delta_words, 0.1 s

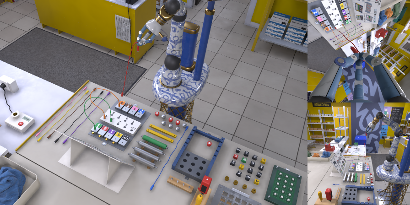R -34 919 1303, -62 77 -17, -74 -64 -20, 0, tips 0 -6 148, 6 3 149, -5 3 149. Base. Camera 2382, 3 72 69, 100 -4 0

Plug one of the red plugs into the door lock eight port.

R right 0 tipaway 0 open 11t500514492i481490487m520488486 B499449499
